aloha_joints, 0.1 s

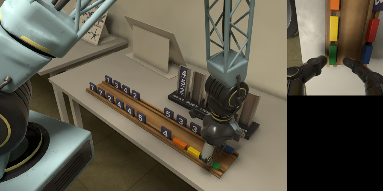R joints 47 42 6 124 -5 8 -19, 478 -356 67, 11 -3 -99, 94 -32 12, 34, tips 0 -30 176, 30 125 157, 0 27 178, -30 124 157. Torso joints 546. Camera -118 -383 678, 74 36 -56, 43 -90 0
[0.815, 0.735, 0.097, 2.164, -0.085, 0.143, -0.340, 0.22, 0.000, -0.030, 0.176, 0.030, 0.125, 0.157, 0.000, 0.027, 0.178, -0.030, 0.124, 0.157, 0.546]

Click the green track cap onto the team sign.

[0.811, 0.751, 0.091, 2.161, -0.086, 0.129, -0.339, 0.22, 0.000, -0.030, 0.176, 0.030, 0.125, 0.157, 0.000, 0.026, 0.178, -0.030, 0.124, 0.157, 0.546]
